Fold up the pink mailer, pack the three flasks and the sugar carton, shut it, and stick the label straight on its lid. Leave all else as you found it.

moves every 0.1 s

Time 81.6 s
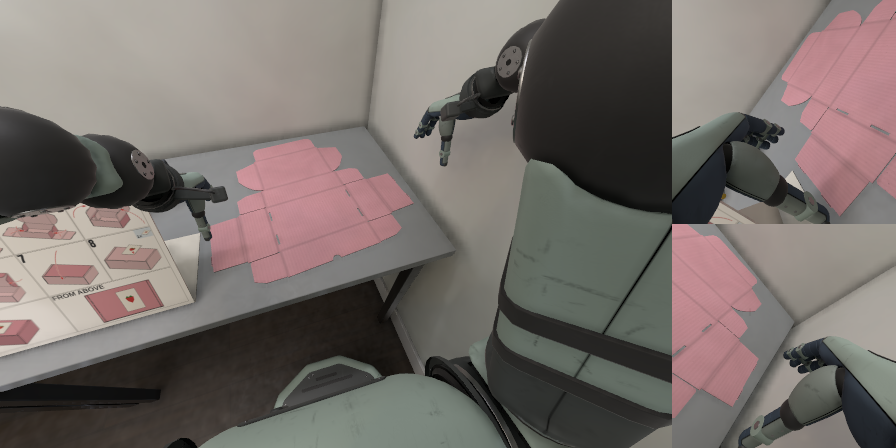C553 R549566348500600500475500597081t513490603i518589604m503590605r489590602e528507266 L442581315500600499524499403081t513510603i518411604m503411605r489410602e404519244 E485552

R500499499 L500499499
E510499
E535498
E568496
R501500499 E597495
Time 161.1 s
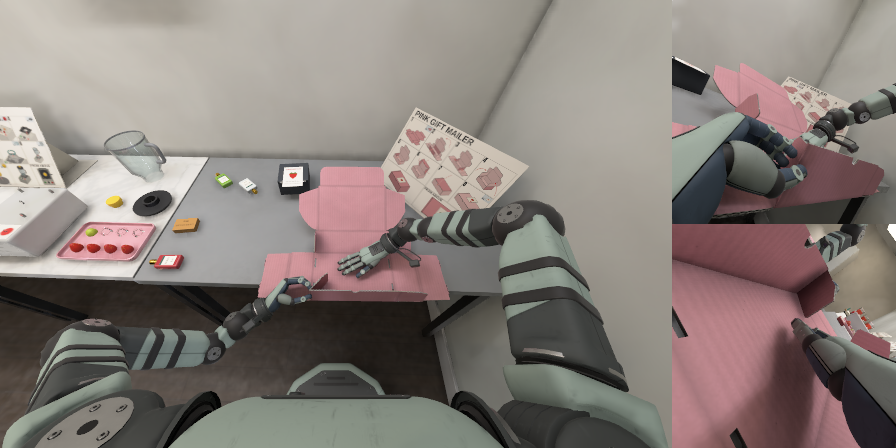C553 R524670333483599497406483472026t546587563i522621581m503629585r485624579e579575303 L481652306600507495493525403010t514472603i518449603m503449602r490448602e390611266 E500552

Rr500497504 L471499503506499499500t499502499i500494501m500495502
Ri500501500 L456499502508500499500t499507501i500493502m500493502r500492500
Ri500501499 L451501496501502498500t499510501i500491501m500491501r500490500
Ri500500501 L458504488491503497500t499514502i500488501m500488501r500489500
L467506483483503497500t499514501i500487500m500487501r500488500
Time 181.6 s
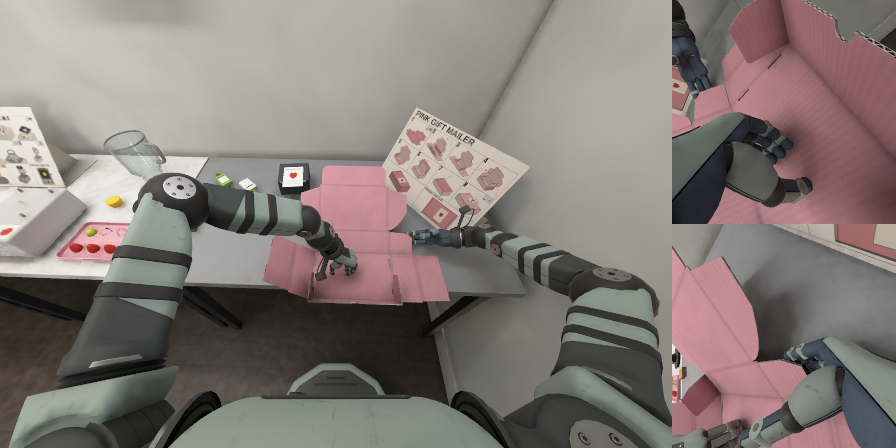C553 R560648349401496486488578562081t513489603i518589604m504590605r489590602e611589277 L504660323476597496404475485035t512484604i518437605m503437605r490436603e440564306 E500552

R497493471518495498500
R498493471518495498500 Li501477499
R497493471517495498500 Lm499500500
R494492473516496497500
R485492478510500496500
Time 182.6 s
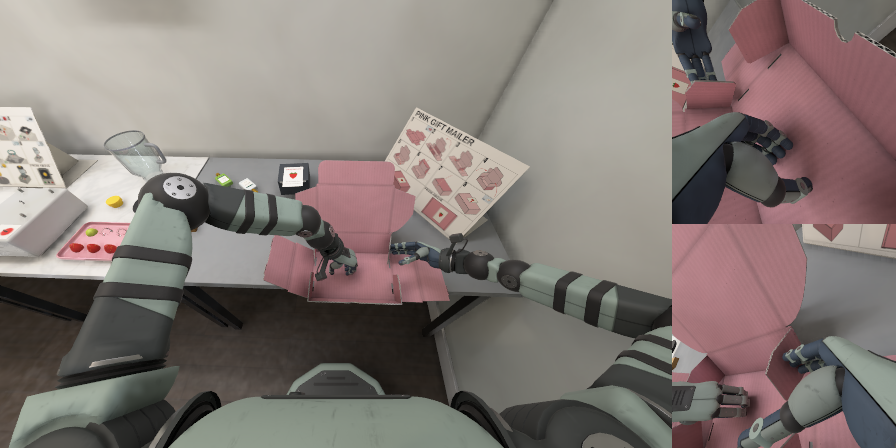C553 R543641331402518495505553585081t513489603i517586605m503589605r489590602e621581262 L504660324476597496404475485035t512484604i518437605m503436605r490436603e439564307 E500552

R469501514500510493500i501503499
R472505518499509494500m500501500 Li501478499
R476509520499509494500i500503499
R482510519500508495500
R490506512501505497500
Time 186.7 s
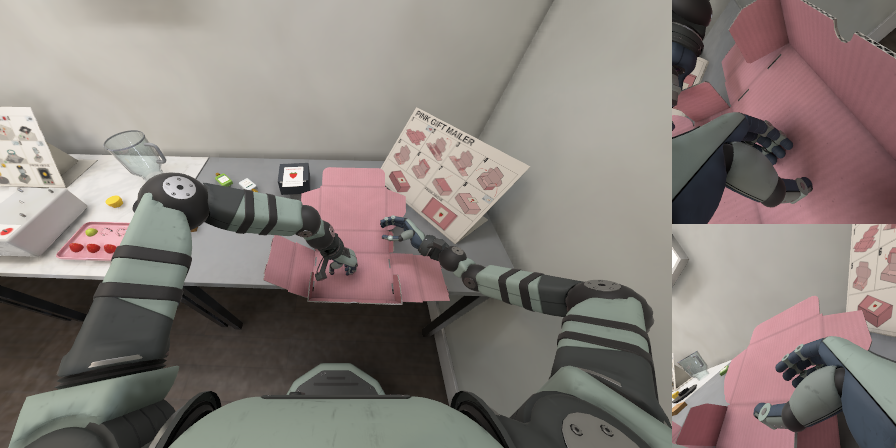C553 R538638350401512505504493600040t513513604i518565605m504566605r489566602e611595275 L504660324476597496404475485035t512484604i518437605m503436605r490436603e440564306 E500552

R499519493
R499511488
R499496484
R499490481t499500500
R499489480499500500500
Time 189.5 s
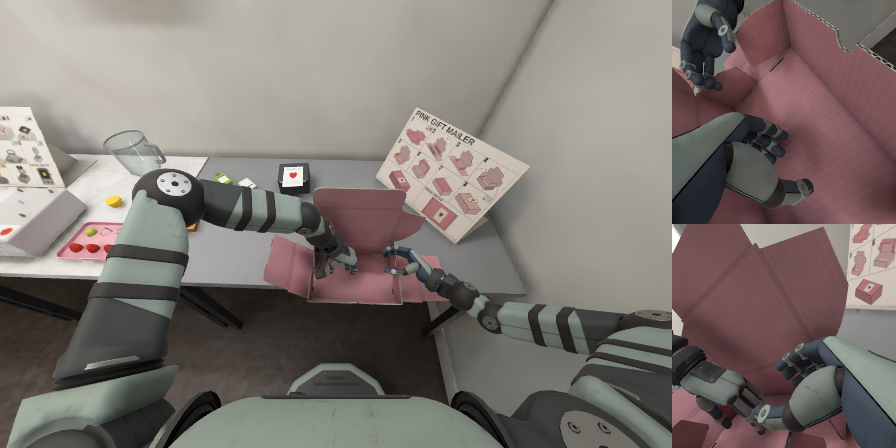C553 R536640323401512504504498600044t513512604i518567605m503568605r489567602e619591262 L504657323475597496404475485047t512486604i518419606m503435605r490435602e439561306 E500552

Rt500492500i500508500m500508500r498512500 L497453490499500496500i500507500r500502500
Rr497511500 L493461481497501490500t500498500i499520501
R499503500498500500500t500497500r497508499 L489477475496502485500t500499500i499520501e455502489
L488491473495502483500
L488499471494501482500
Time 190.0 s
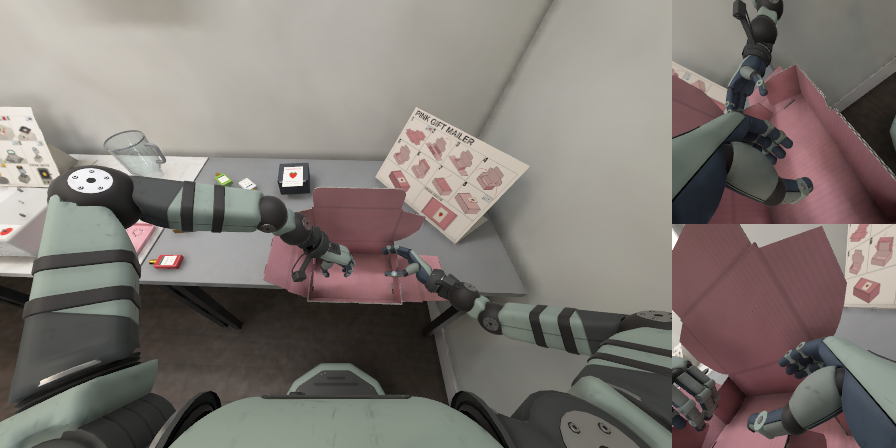C553 R536640323401513504504499600060t513503605i518575605m503575605r490579602e620591261 L500641312497599490401496488036t513485604i518435606m503437605r490437602e421556300 E500552

R500503500498500501500r496501500 L488500470494501481500
L488500470495502481500
Rr496500500 L489500470495502481500
R501503500498500500500r496499500 L489500470495502481500
L489501470495501481500
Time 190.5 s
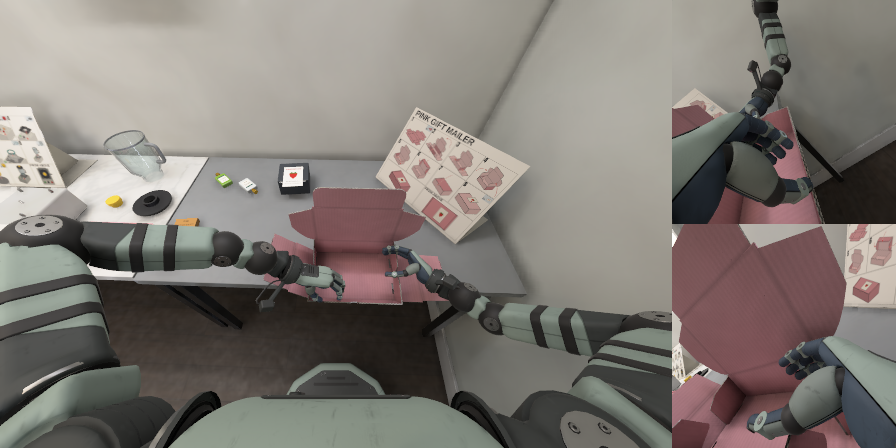C553 R537640323401513504504500600060t513503605i518575605m503575605r490578602e620591261 L496640296531593480405529489036t513485604i518436606m503437605r490437602e399568290 E500552

R500503500497500501500r496499500 L489502471495501482500
L489507472495502483500
Rr496499500 L492524480496502487500
L497537491e502530499
R501504500r497499500 L504528505500498504500e509516508
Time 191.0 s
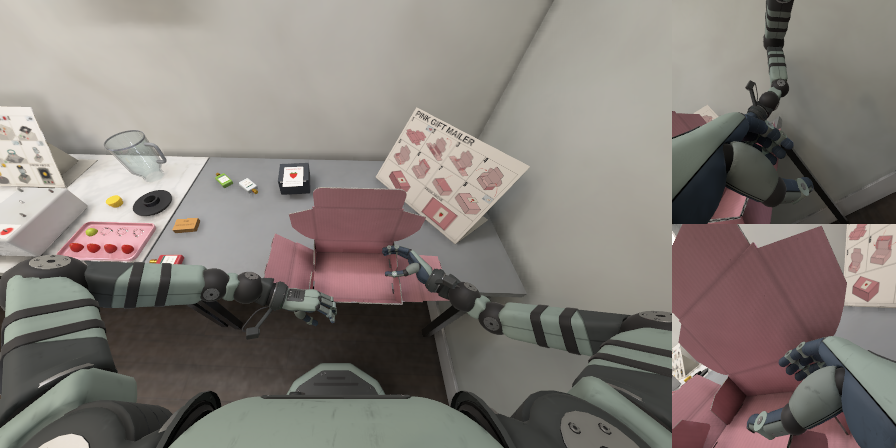C553 R537640323401512504505501600060t513503605i518575605m503575605r489577602e620591261 L493651286549583474413547488036t513485604i518436606m503437605r490437602e391583282 E500552

Rr497499500 L509511516501496511500e514496516
L511498520502496516500e518481521
R501504499499500500500t500498500i500503500m500503500r496502500 L511495518502496517500e519481520
R501506499505500500500t500495500i500506500m500506500r496506500 L507495511501498511500r499499500e512486512
R500509499512500500500t500491500i500509500m500509500r496511500 L503498503501499504500
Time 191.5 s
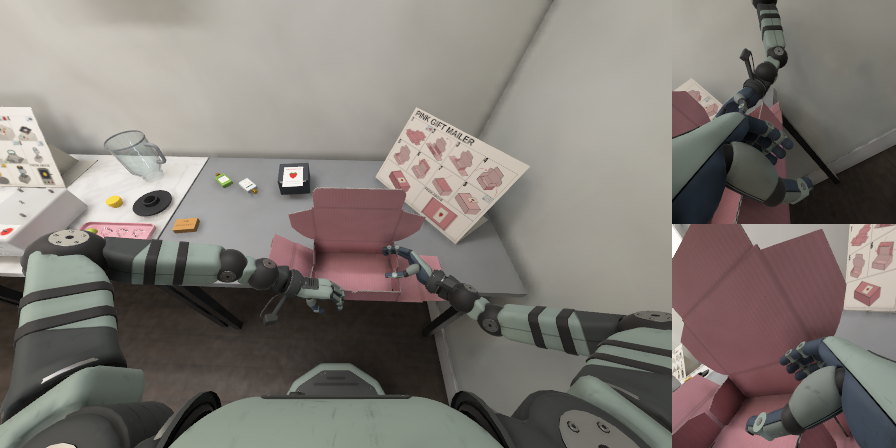C553 R537640323401513505504494600067t512500605i518579605m503579605r489579602e619592262 L496650294530593479405527484036t513485604i518436606m503437605r490437602e398577290 E500552

R500510499516500500500i500507500r496512499 L500499500
R500510499517500500500r496510499
R500509500516500500500m500502500
R500508499515500500500
R499507498509499500500r498500500
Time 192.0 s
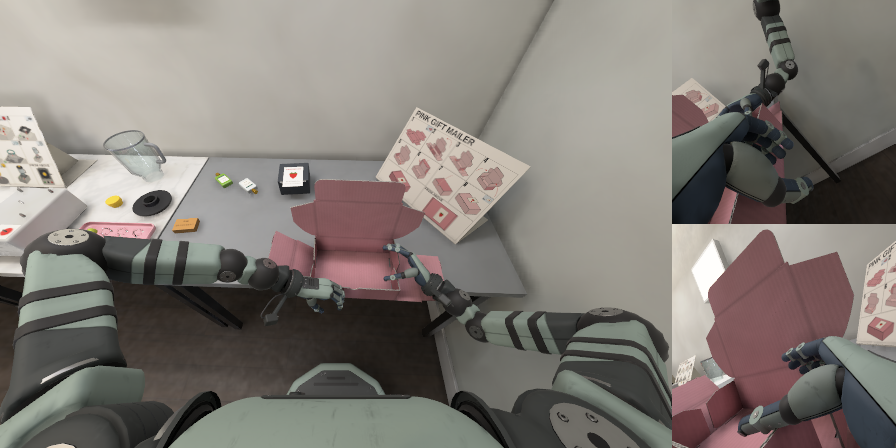C553 R537643323401512509504465593074t519498606i518585605m503585605r487591601e614600265 L496650294530593479405527484035t513485604i518436606m503437605r489436602e399577290 E500552

Rt493495498r499498500
R500505497500500501500t491493498
Rt490491497r500497500
Rt489489497r500497500
Rt488489496r501497501
Rt487489496
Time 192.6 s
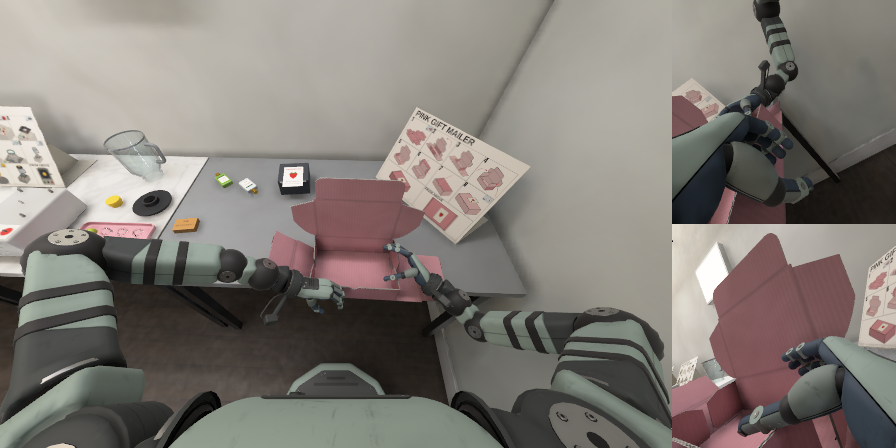C553 R537643323401512509504464593076t518497605i518585605m503585605r488587601e614601266 L496650294530593479405527484035t513485604i518436606m503437605r489436602e399577290 E500552

Rt487490496r501498501
Rt486490495 L500500498
R500507497t486490495
Rt485490495 L500499499499500500500
Rr500499500
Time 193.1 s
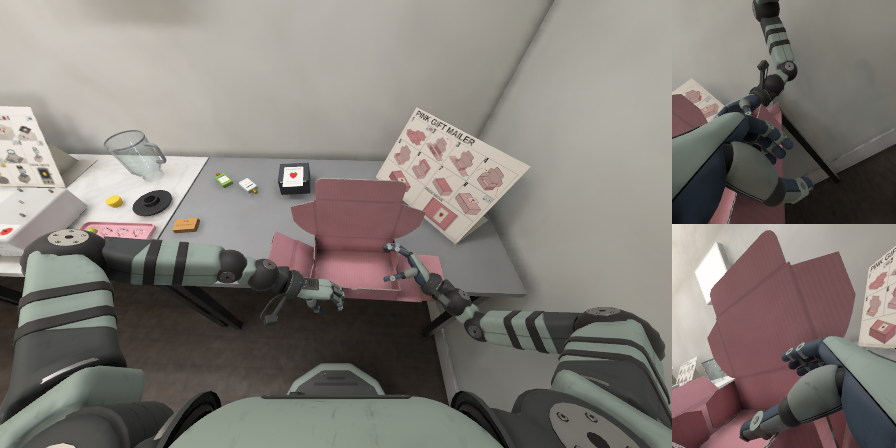C553 R537642323401512509504464593078t514495605i518585605m503585605r490586602e614601266 L496650293530593479405527484035t513485604i518436606m503437605r489436602e399577290 E500552

Rt486490495 Lm500499500
L488499497501500499500t500504500i500497500m500496500r500496500
Rt485491495 L467497492502501496500t500507500i500493500m500492500r500493500
Rt484491495 L452495489502501495500t500509500i500491500m500491500r500491500
Rt483492495r499500500 L448495489502501495500
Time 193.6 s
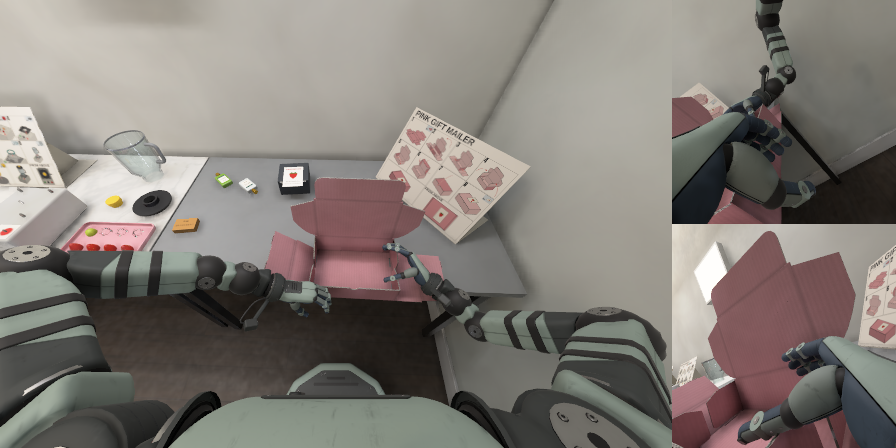C553 R537642323401512509504465593080t515493604i518585605m503585605r490585602e614601266 L485649291534592480406532485047t513490604i518430606m503430605r489430602e389575279 E500552

L448495493503502496500
Rt484492495 L449493499504503498500
Rt484493495 L451491506506503501500
L452491512508504504500
L452490514508505505500
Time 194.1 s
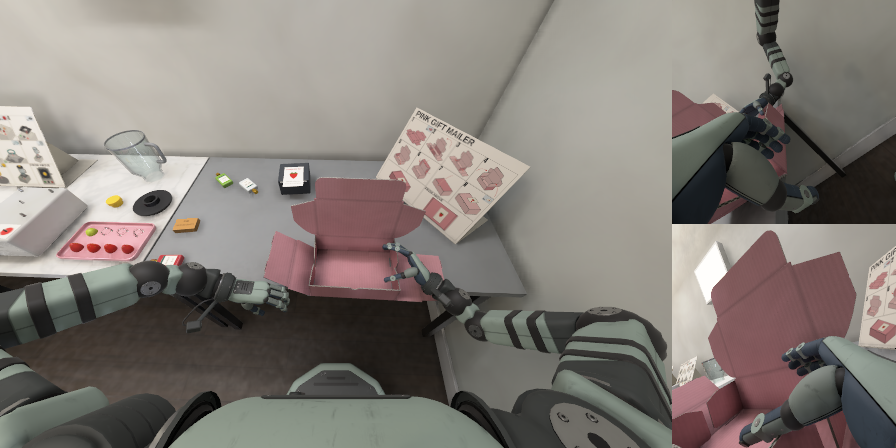C553 R537642323401512509504465593080t513493604i518585605m503585605r489585602e615601266 L458646292536593488407535493054t513494604i518427606m503427605r489427602e377573257 E500552

Rt484493495 L452490515508505506500
Rt485493495 L457490521508504506500
L465490530507504505500
L480490540505503504500e508490525
Rr499500500 L498491547
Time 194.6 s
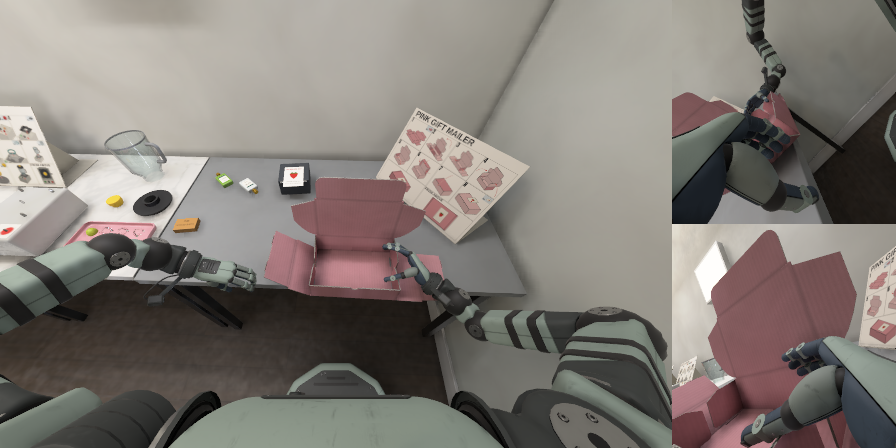C553 R537642324401512509504465593080t512493604i518585605m503585605r489585602e615601267 L438641307528596498404528504054t513494604i518427606m503427605r489427602e377570256 E500552

L507495537
L506497518
Rt485494495
Rr501500501
hold
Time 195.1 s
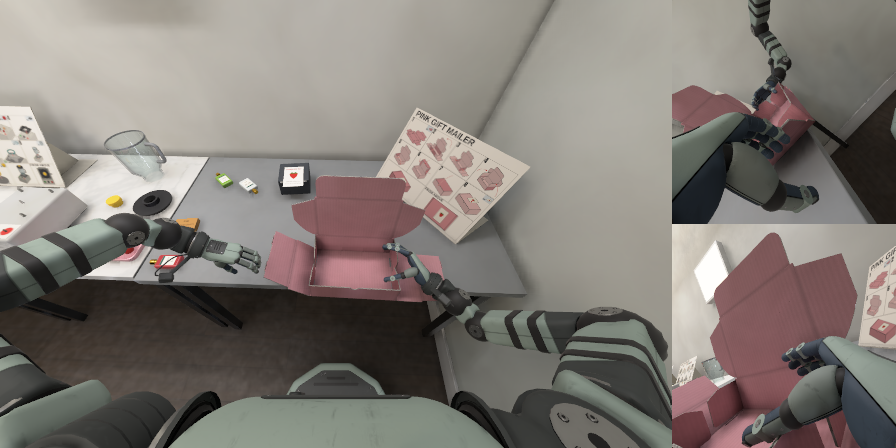C553 R537642323401512509504465594079t511494604i518585605m503585605r489586602e615601266 L439639316527596498404527504054t513494604i518427606m503427605r489427602e380568263 E500552

Rt486493495
Rt488493496
Rr499499500 L501499501
R501509497500500501500t487493495 L502499507
R501508497499501501500 L502500513500501500500
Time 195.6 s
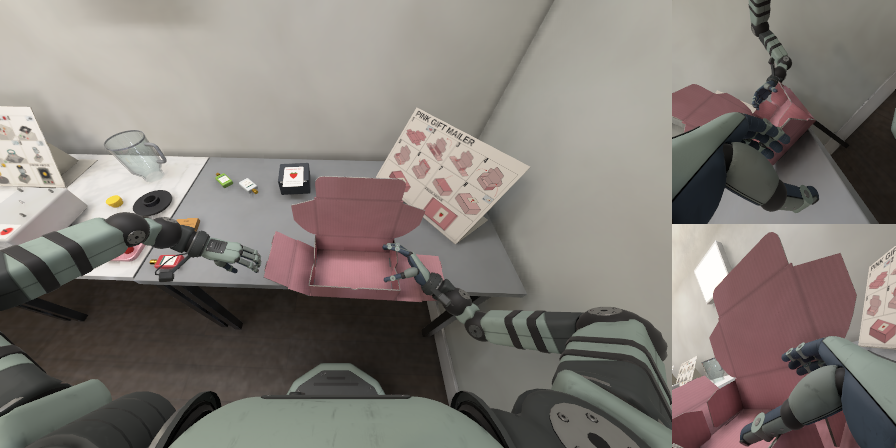C553 R537642323401512509504465594079t512493604i518585605m503585605r490586602e615601266 L439639317527596498404527504054t513494604i518427606m503427605r489427602e380567265 E500552

R501508497498501501500 L502500517
R501507497498501501500r499499500 L502500517500501500500
L502499510501501500500
Rt492493496 L502499502
Rt496495498r499499500
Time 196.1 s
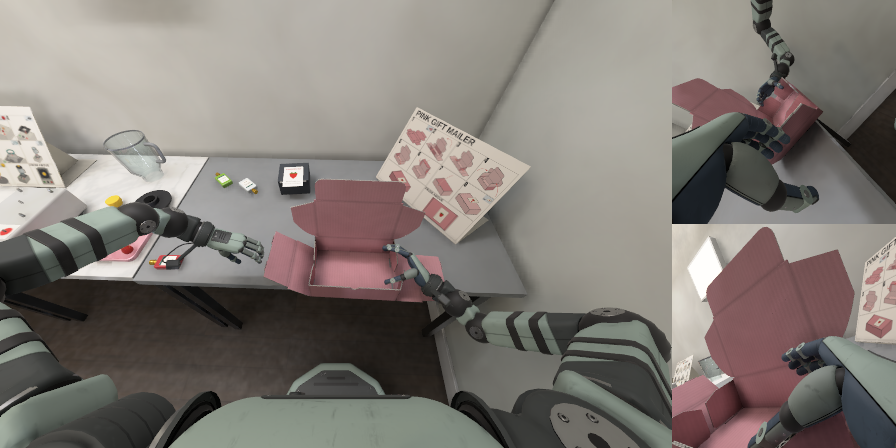C553 R537643323401512510505468595081t503490602i518585605m503585605r490586602e615600265 L440639323527596498404527506054t513494604i518427606m503427605r489427602e383566270 E500552

Rt499497499
Rt500499500
Rt503502501i500498500m500499500
Rt505513504i500493501m500496500 L503500500
Rt504525504i499488502m500493500 L514497499
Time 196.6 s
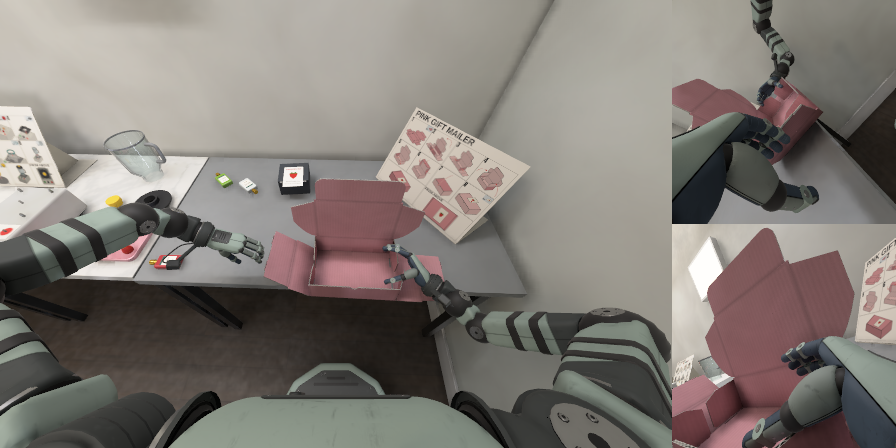C553 R537643323401512509505468595078t510492604i518582606m503584605r490585602e615600265 L440639323527596498404527506054t513494604i518427606m503427605r489427602e383566270 E500552

Rt502519504i499492502m500495501 L526494499500500501500
Rt500508501i500499500m500499500r499500500 L531492498
Rt500496500i500504500m500502500 L531491498500500502500
Rt500492499i500506499m500503500 L530492498
Rt499491499i500505499m500503500 L530493497
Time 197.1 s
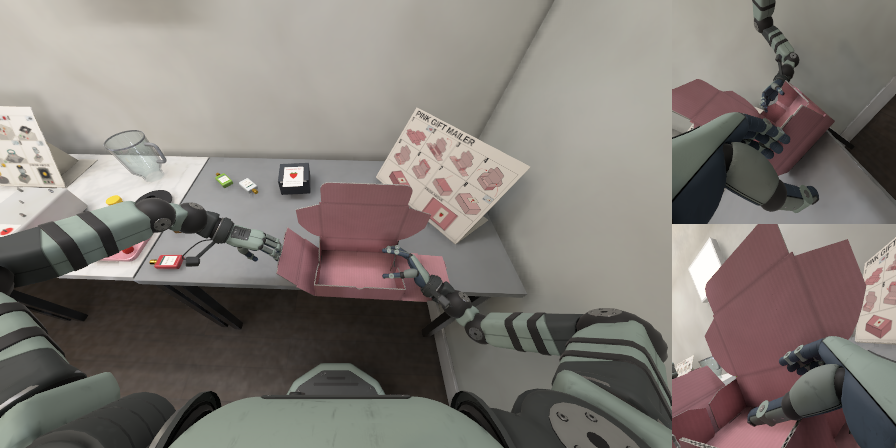C553 R537643323401512510505467594062t514506607i517580607m503581606r490586602e615601265 L454635323526597499404526506053t513494604i518427606m503429605r489427602e386565274 E500552

Rt499492499i500503499 L531494497500500502500m500497501
Rt498494499m500502500 L531496496e511499514
L531498497499500503500m501497501e513500516
L531499497499500504500e513498517
Rt499500500i500503499m500499500 L531501496500500505500
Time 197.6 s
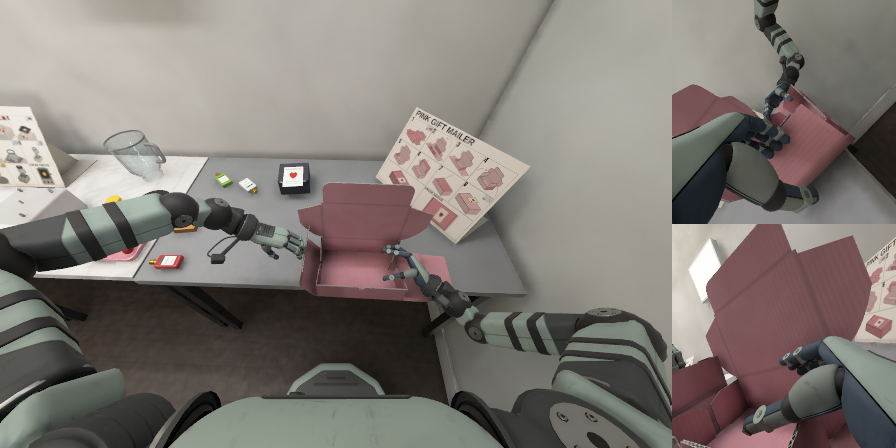C553 R537643323401512510505467594069t514500606i517579607m503584606r490586602e614601265 L470632322523597499403523506056t513494604i518427606m503425605r489427602e390563280 E500552

Rt498502500i500502499 L530503496500500505500m500501501
Ri500501499 L530505497501500505500m500501500
L529509498501500506500m500501500
Rt498498500i500504499 L525515498500500508500
Rt498495499m500501500 L519521498500500509500t500501500i500499500m500499500r500499500
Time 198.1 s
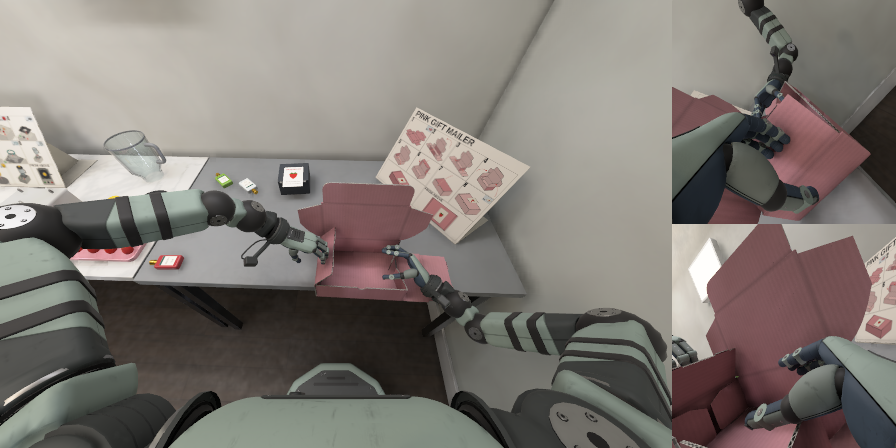C553 R537643323401512510505467594063t515504607i517577608m503583606r490586602e614601265 L484635321514599499401514506055t513494604i518427606m504427606r489427602e401562290 E500552

Rt498494499i501506499 L510526499
Rt498497499 L502529499m499500500
Ri500503499 L496527499500500499500
Rt498500500m500499500 L494525499t500498500m500502500r500502500e500519502
Rt498499500 L494522500500500499500m500501500r500504500
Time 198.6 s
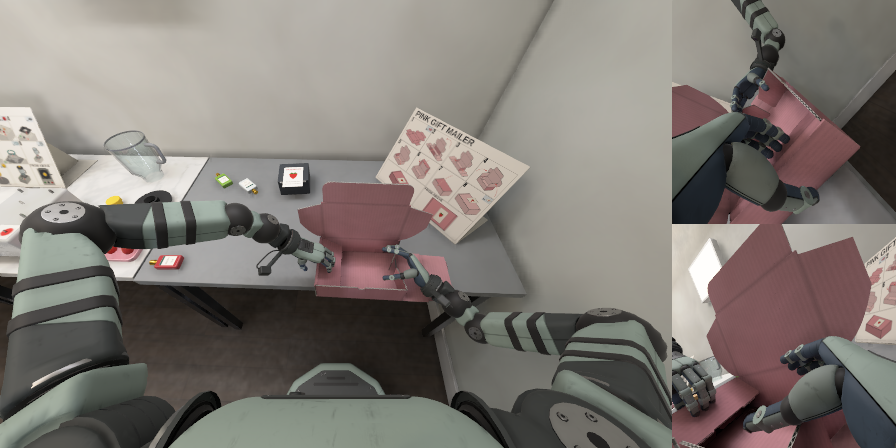C553 R537644323401512510505467594069t515501606i517581606m503584606r490586602e614601265 L487649320510600499401510506056t513495604i518426606m503426605r489426602e405568294 E500552

Rt498497500i500501500m500500499 L494519500500500499500t500491500i500504500m500503500r500505500
Rt498497499m500501500 L492516500500500499500
Rt498496499i500501500 L491513500500500499500t500493500m500503500r500501500
R499504499498500500500t498495499i500501500 Lt500494500i500505500m500504500r500501500
R500504498496501501500t498495499 L496504499t500494500i500506500m500505500
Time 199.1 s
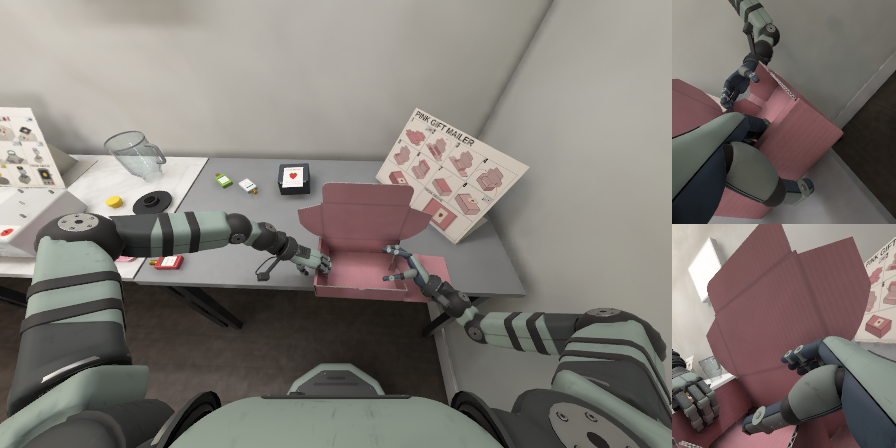C553 R537644323401512510505468595072t515499606i517583606m503584606r490586602e614601265 L485655321512599499401512507045t513485604i518428606m503428605r489429602e404572294 E500552

R500504498t498498500 L497504499t500493499i500507500m500506500
R500504499498500501500t498503500i500498500m500499500 L497505499500500502500t500493498i500508499m500506499r500502500
Rt498504501i500497501m500498500 L497505500500500503500t501492498i500509499m500507499
L496506500500499503500t501492498i499509499m500507499r500502500
Rt498499500i500501500m500499500 L495506500500499503500t501493499i499509499m500507500r500502500
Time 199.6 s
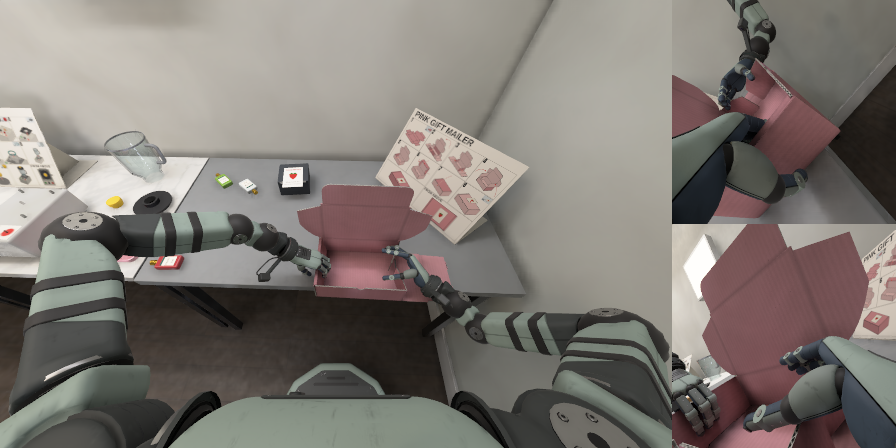C553 R536644323401512510506470595067t515502606i517580607m503583606r491586602e614601266 L484657321510600500401510507029t513475602i518433605m503433605r489431602e405573295 E500552

Rt498497499i500502499m500501500 Lt500495499i499509499r500502500
Rt498496499i500502499 L494504500t500496499i500510499r500502500
Lt500494499i500512499m501508499r500502500
Rt498495499i500504499 L493503500499500498500t500494498i500512498m501509498r500503500
Rm500501500 L492503500499500493500t500493498i500513498m500509499
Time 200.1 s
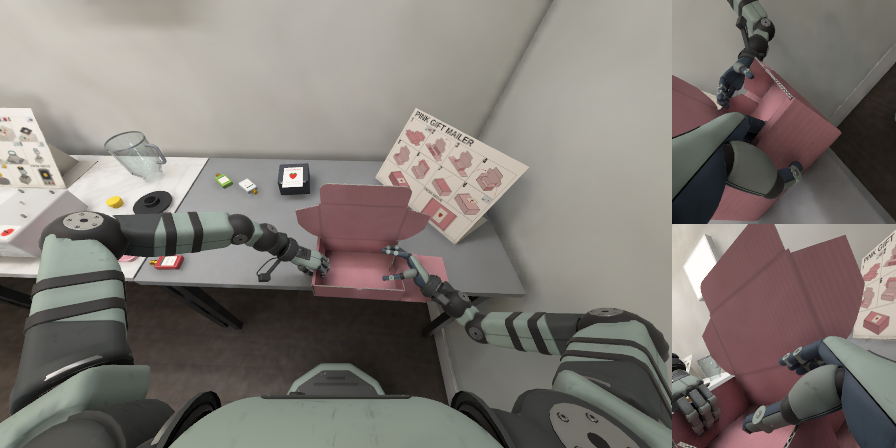C553 R536644323401512510506470595069t515500606i517579607m503584606r492585602e614601266 L484657321510599499401510507016t514467601i517439605m504438605r489434602e405573295 E500552

Rt498496499 L492502500499500489500t500493498i500512498m500508499r500503500
Rt498498499 L493501500500500488500t501493498i500512498m500507499r500503500
Rt498501500i500501500m500499500 L493500500499500489500t501492497i500513497m500508498r500503500
L494500500499500489500t501491496i499514496m500509497r500503500
Rt498499500 L494499500500500488500t501490496m500509498r500503500
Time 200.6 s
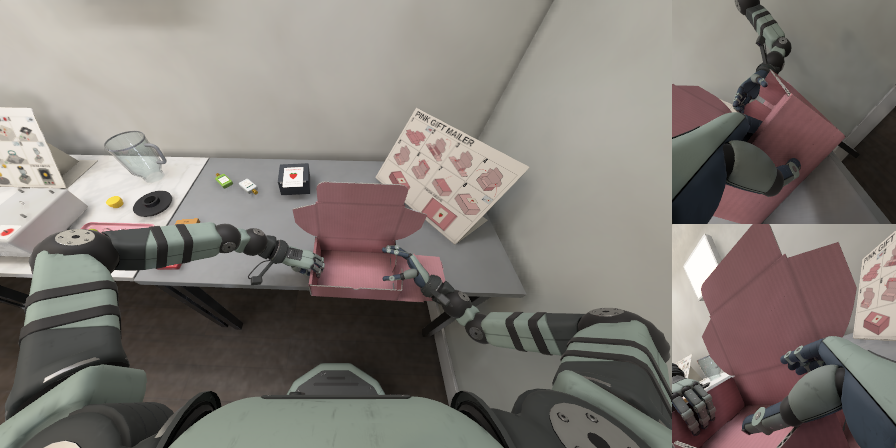C553 R537644323401512510506470595070t515500606i517582606m503584606r492585602e614600265 L483657321530596498405530506008t514464600i518444604m503443604r489439602e399579290 E500552

Rt498497500m500501500 L495499499500500488500t501488495i499512497r500503500
Ri500501499 L496499500500500491500t502485493r500503499
L497499500t502482491m501504498r500503499
Rt497500500m500499500 L498499500500500497500t503481490i500511497r500503499
Rt497498500m500499500 Lt503480490i500512497
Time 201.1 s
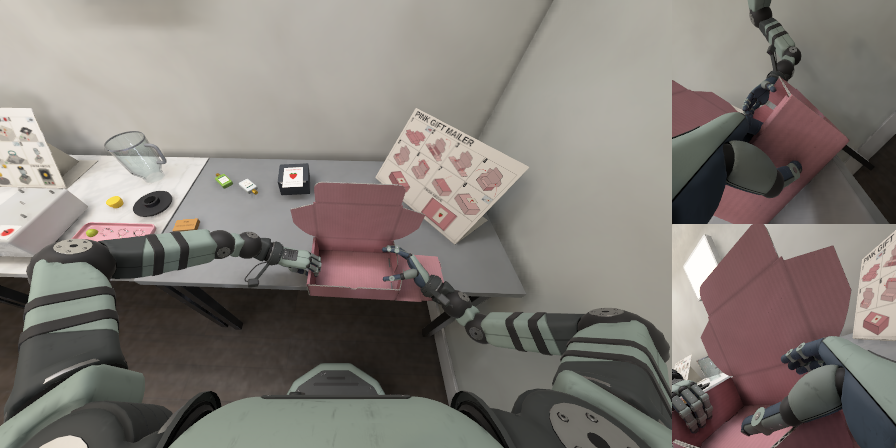C553 R537644323401512510506470595072t515499606i517583606m503584606r492586602e614600265 L482657321538593498408538506008t514466601i517446604m504446605r489443601e397581288 E500552

Rm500500499 Lt503479489m500505498r500502500
Rt498498499i500501500m500501500
Rt498497499 Lt503478488i500513496r500502500
Lt503476487m500505498r500502500
hold
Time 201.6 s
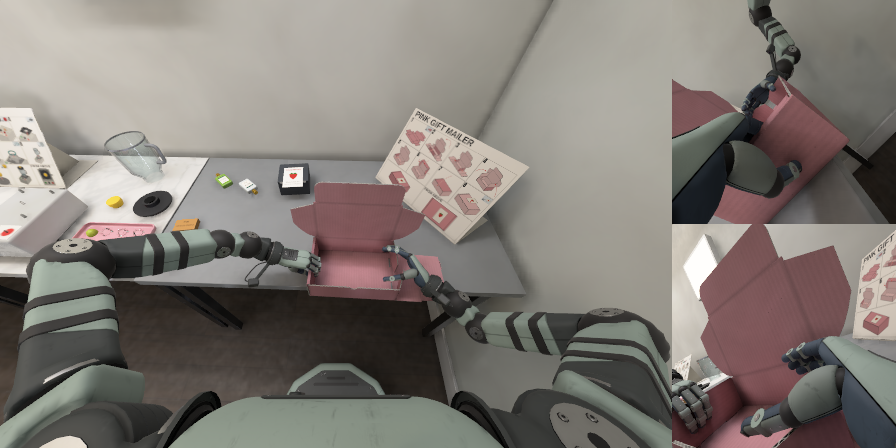C553 R537644323401512510506470595074t515498605i517584605m503585605r492586602e614600265 L482657321537593498407537506007t514466601i517447604m503447604r489445601e397581288 E500552

Lt504475486i500513496r500502500
Rt497497499 L499500499500500497500t504474485r501503500
Ri500501500 L501500499500500503500t504473484i499514496m500505498
L503501499500501511500
L505501499501501515500r500504499e513487512
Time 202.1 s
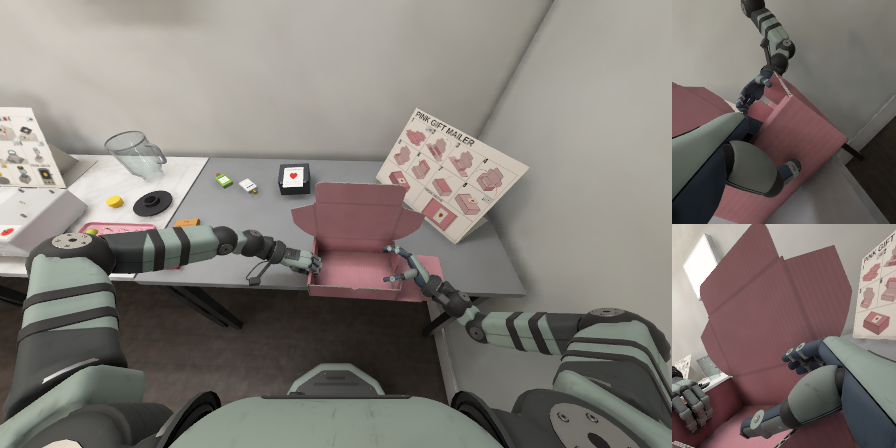C553 R537644323401512510506470595076t515497605i517585605m503585606r491586602e615600265 L482657321528596498404528505004t514464601i517448604m503448604r490446602e400578290 E500552

L506502499501500516500
L506502499501500514500i500513495m501506497
L505503499501500510500
L505503499500500506500t504474483m500505498
Li500511496m500504499
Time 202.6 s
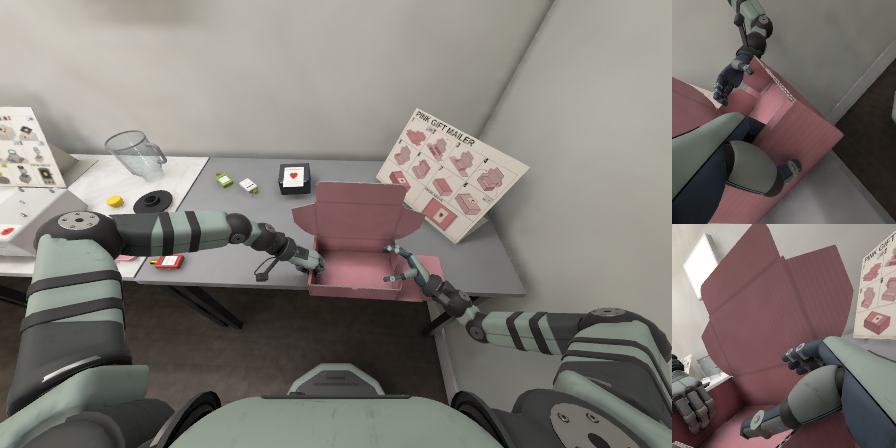C553 R537643323401512510506470595076t515497605i517585605m503585606r491586602e615600266 L483657321508600500400508506004t514465601i517449604m504448603r490448601e406572295 E500552

L503503499500501499500
L502502499500500496500
L501502499499500493500
L500502499499500490500
L500501499499500489500
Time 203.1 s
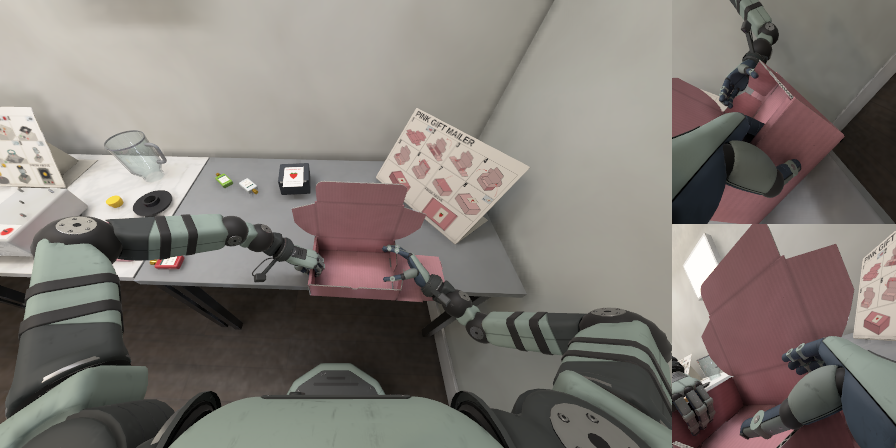C553 R537643323401512510506471595076t515497605i517585605m503585606r491586602e615600265 L483657321516599499401516506004t514464601i517449604m504448604r490447601e403574293 E500552

L499501499500500489500
L499500499500500489500
L499500499499500488500
L499499499499500488500t504476485i500513495r500505498
L498499500500500489500
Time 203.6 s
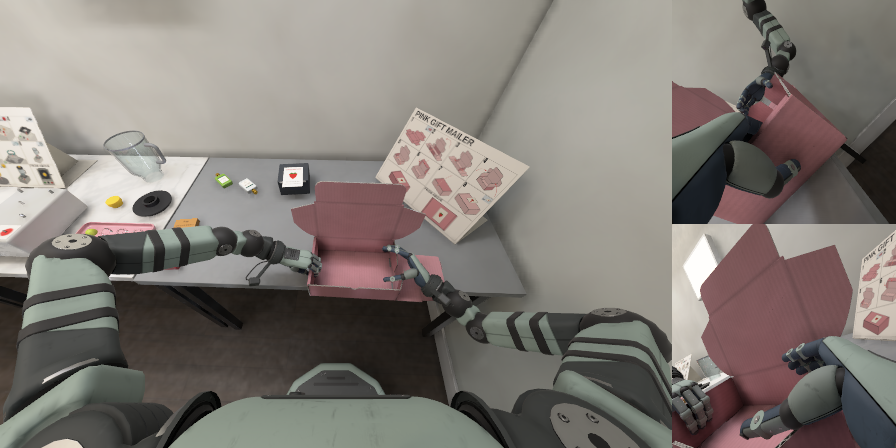C553 R537643323401512510506470595076t515497605i517585605m503585606r491586602e615600265 L482657321533595497406533505004t513464601i517448604m504448604r490447602e398580289 E500552

hold
hold
Li499511496
hold
hold
L499501499500501502500t504478489i500508499m500502499r500503499
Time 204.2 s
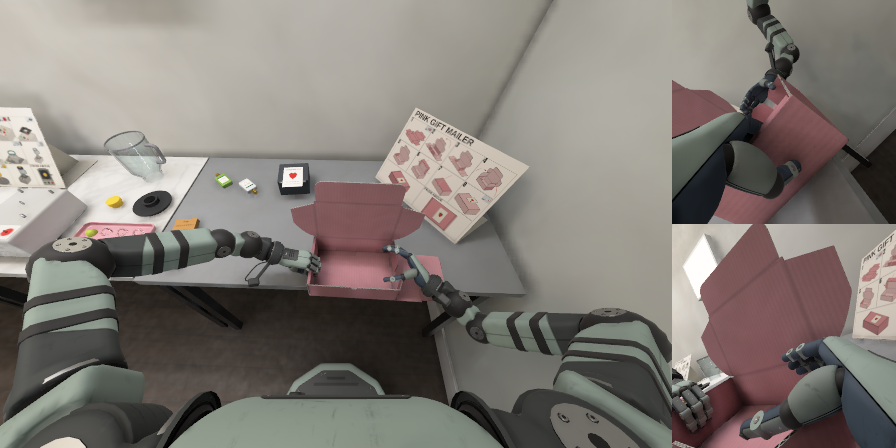C553 R537643323401512510506471595076t515496605i517585605m503585606r491586602e614600265 L482657321536593498407536505005t513465601i517448603m504449604r489448601e397580289 E500552

L500503499501500509500t503482491i500506499m500501499r500502499
L500505499501500510500t503485493i500505500m500500499e507495507
L501507499500500508500t502488494i500505499
L501510499500500506500t502489496i500505499r501503499
L501511499500500504500t502491497i500505499m500502500r501502499
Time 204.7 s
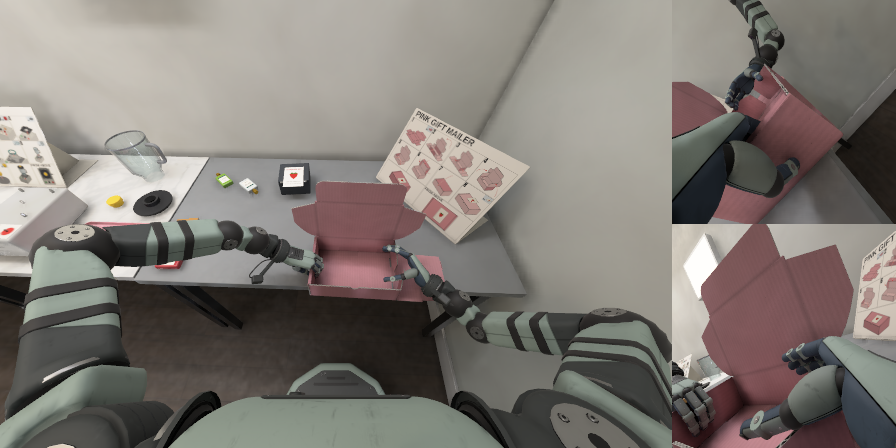C553 R537643323401512510506470595076t515496605i517585605m503585606r491586602e615600266 L482658322521598499402521506004t514463600i517447605m504446604r489446601e401576292 E500552

L500512499499500503500t500493498i500508497m500504499r501501500
L500514499499500503500t500494498i500507497r500501500
Lm500503499
L500506498500499502500i499505499
L500499498500499503500
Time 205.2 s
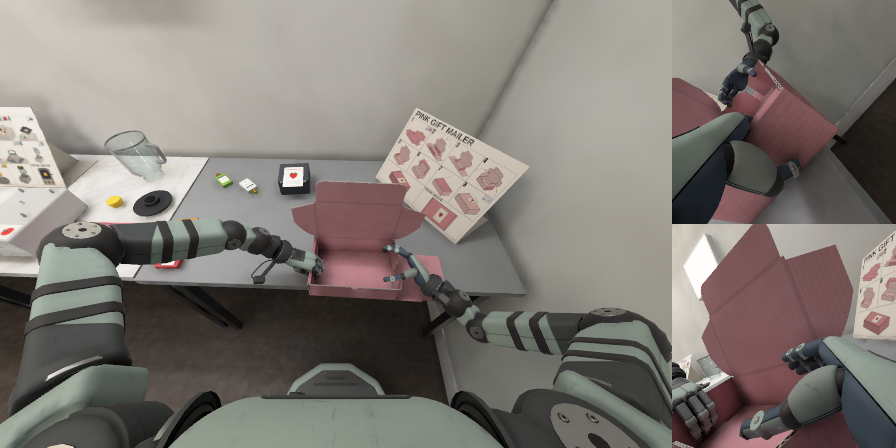C553 R537643323401512510506470595076t515496605i517585605m503585606r491586602e615600266 L482660322517599499402517506005t514464600i518447604m504447604r490446601e403576293 E500552

L500494498500500504500t501493498
L501494499t501491497i500507498m500504499
Li500508498m500505499
Lt501490496
Lt502489496
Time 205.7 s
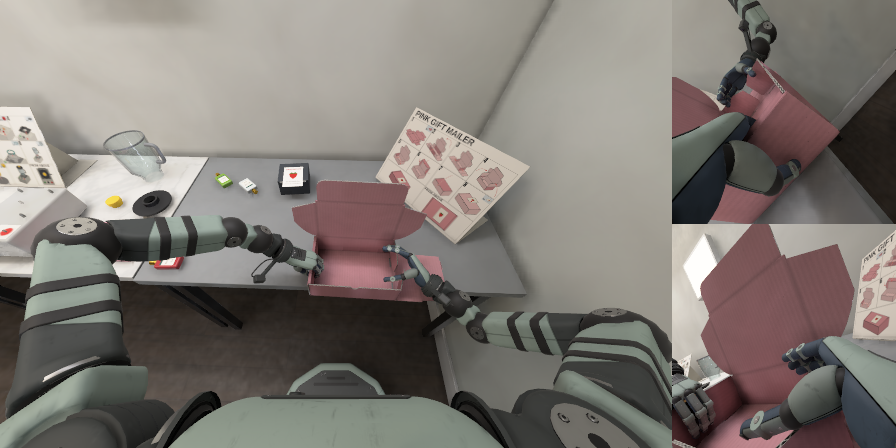C553 R537643323401512510506470595076t515496605i517585605m503585606r492586602e615600265 L482658321514599499401514506005t514464602i517447605m503447605r489446602e403574293 E500552

Li500508498
Lm500505499
L500502499t502488495m500505498
L500507499500500498500
L499510499
L499512499499500498500
L499513499499500499500t501494498i500504499m500503500
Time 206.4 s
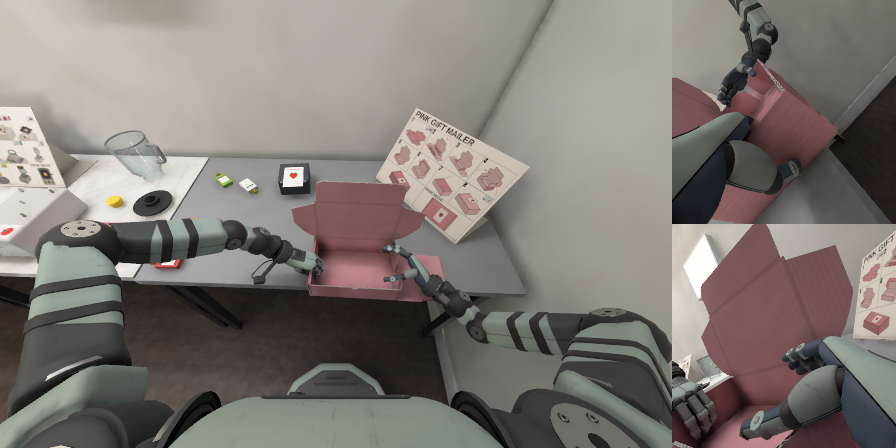C553 R537643323401512510506470595076t515496605i517585605m503585606r491586602e615600266 L482660322517599499402517506004t514464601i517448605m503447604r490446601e403576293 E500552

L499512499t500501500i500501500m500500501r500500501
Li500499500r500499500
Lt500501500m500499499
Li500499500r500498500
Li500499500
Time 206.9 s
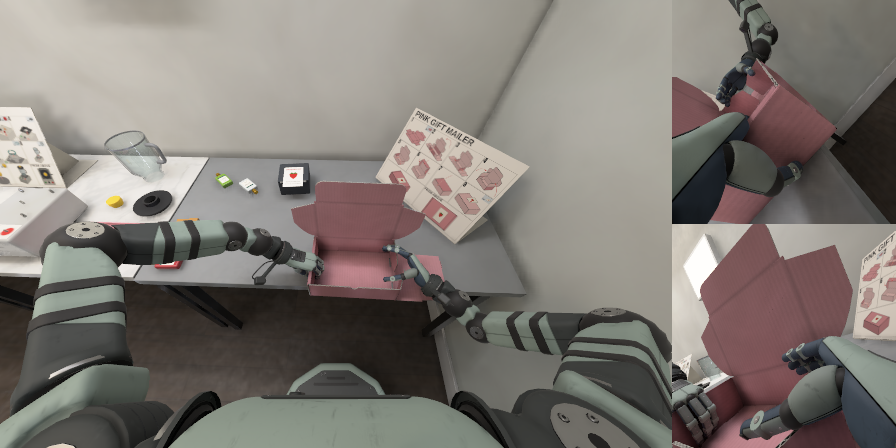C553 R537643323401512510506470595076t515496605i517585605m503585606r491586602e615600266 L482661322518598499402518507008t514467602i518446605m503446605r489445602e403577294 E500552

Lm500499500r500499500
hold
Lt499508502i500499500m500502500r500503500
L499506499m500504500r500504500
Lt499507502
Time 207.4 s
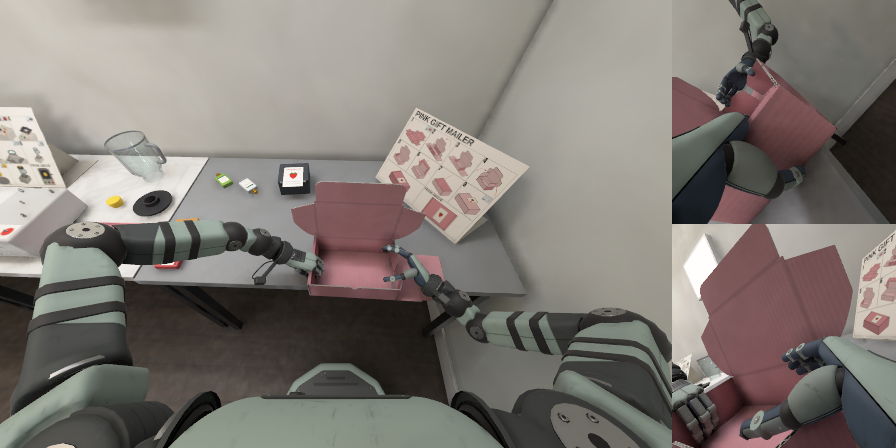C553 R537643323401512510506471595076t515496605i517585605m503585606r491586602e615600266 L482661322518598499402518507014t513473604i518445605m503447605r489447602e403577294 E500552

L498505499t500500501i500501500m500499500r500500501
L498504499t501491498i500505499m501501499r500501500
Lt502483494i500509497m501503498r500502499
L499501499t501483493i500510497r500504499
L499497499500500503500m500505498
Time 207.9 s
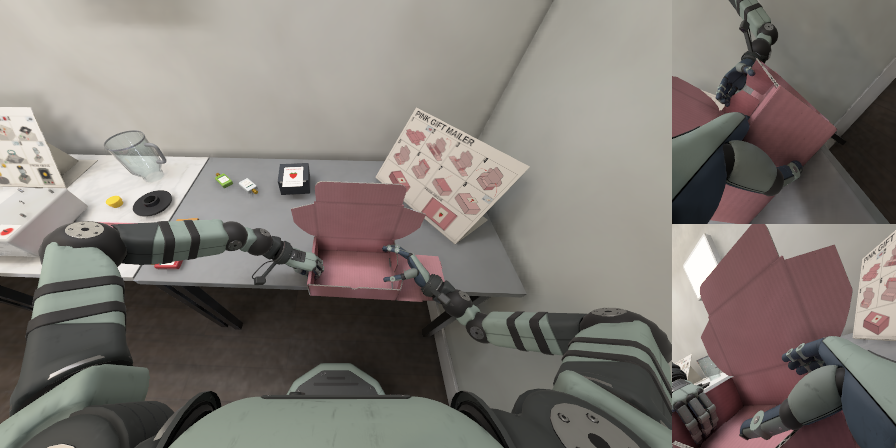C553 R537643323401512510506471595076t515496605i517585605m503585606r491586602e615600265 L482661321517598499402517506006t514466602i518449604m504448604r489447602e403576293 E500552

L499495499500500504500t501489496i499508498
Li499509497
Lr501504499
Lt501488496i500510497m500506499
hold
R499502498t498498500 Lt501494498i500505499m500503499r500502499
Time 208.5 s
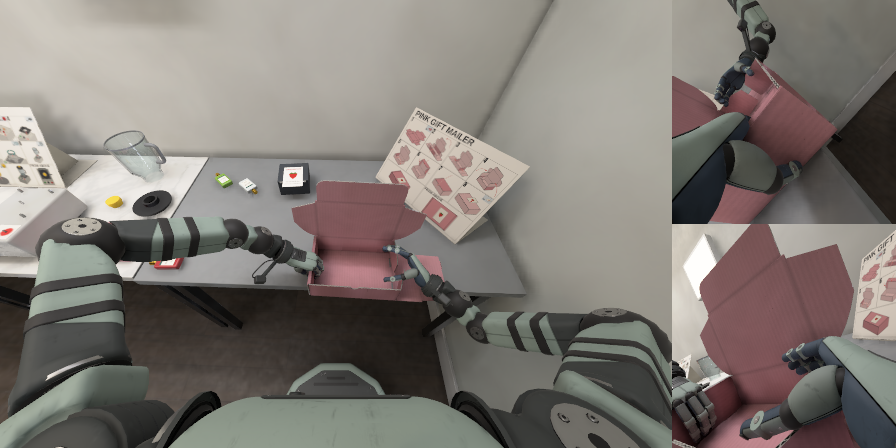C553 R537643323401512510506470595076t515496605i517585605m503585606r491586602e615600265 L482659321514599499401514507005t513466603i518449605m503448605r490448602e403574293 E500552

R500497498t498496499i500501500m500502500r498502500 Lt500500499i499500499m500500499r499500500
R502493499t498495499i500502500m500503500r498503500 Lt500500499i499499499m500499499r500499500
R506490500t499496499i500503499m500503500 L499499499t500500499m500499499r500499500
R510490499 Lt500501500i500499500m500499500r500498500
R511491498 Li500499500m500498500
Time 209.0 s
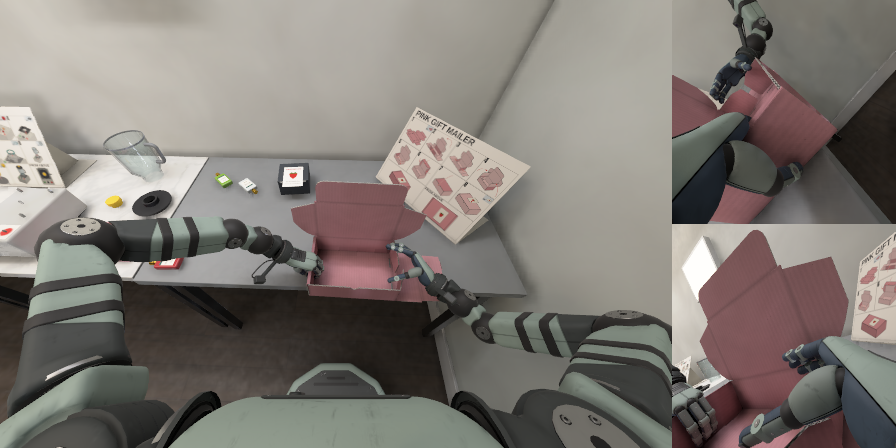C553 R539640322401512510506471596081t513491604i517586605m503588606r489588602e617597263 L482659321514599499401514507009t513468603i517447604m503447604r489446603e403574293 E500552

R514493492t500504501i500498500m500497500r500496500 L501487499t500503500i500496500m500496500r500496500
R519496482i500496500m500496500r500495500 L501467499t500512501i500492501m500493500r500493500e493483495
R524499473t500504501i500497500m500496500r500495500 L501451499t500514502i501490501m500491501r500491500e493477492
R525500470500500500500t500504500i501500499m500496500r500496500 L502446498500499501500i501494501m500494501e492473491
R525503471498499501500t500495499i501509498m500505500r500505500 L510455501500498505500t499507501
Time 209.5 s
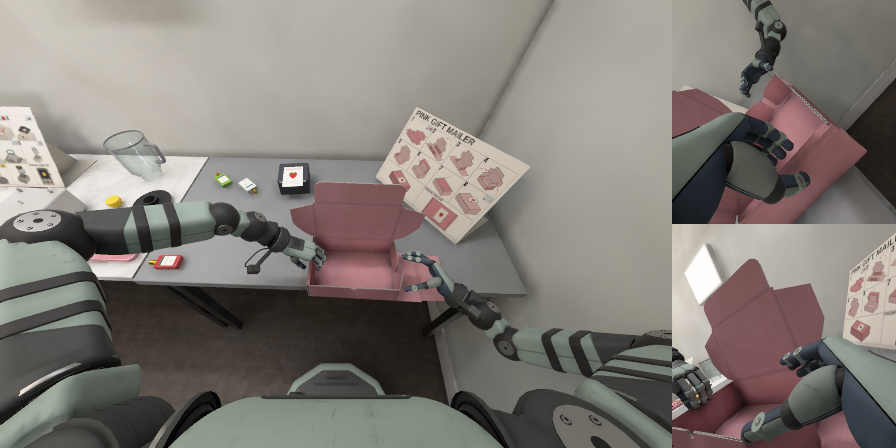C553 R550638313401512510506471596073t513496605i517579607m503584606r490583602e622592253 L482642321513599499401513506031t513481604i518437605m503438605r489437603e400565290 E500552

R525506473495499502500 L521472507500496511500
R524510475492498504500 L530487510499494515500t500502500
R523513477490498505500r500503500 L533493512499492517500
R521514479489497505500i500503499 L533498511499492517500t500501500
R518514480488497505500 L533504510500493517500
